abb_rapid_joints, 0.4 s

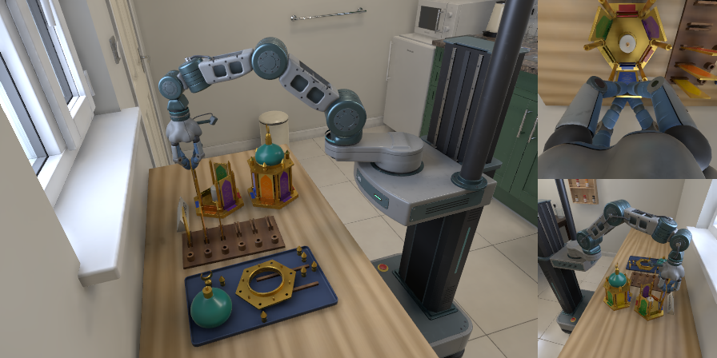R joints 26 -6 43 66 -1 71 -63, 671 -232 180, 0 0 -100, 72 70 0, 6, tips 0 -12 156, 12 0 156, 0 12 156, -12 0 156. Torso joints 583. Base. Camera 664 800 730, -20 -82 -54, -96 28 -7
MoveAbsJ [25.7,-6.3,43.3,65.5,-0.6,71.3,-63.0], vmax, fine, tool0;
g_MoveTo 5.7;
Set_thumb [0.0,-12.5,155.9];
Set_index [12.1,0.0,156.0];
Set_middle [0.0,12.2,155.7];
Set_ring [-11.8,0.0,155.9];
Set_torso [582.5];
Set_base [0.0,0.0,0.0];

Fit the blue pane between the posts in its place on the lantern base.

MoveAbsJ [26.0,-6.7,43.5,70.3,-0.3,66.2,-63.2], vmax, fine, tool0;
g_MoveTo 0.0;
Set_thumb [0.0,0.6,148.7];
Set_index [-8.3,0.0,143.3];
Set_middle [0.0,-8.4,142.9];
Set_ring [8.9,0.0,142.3];
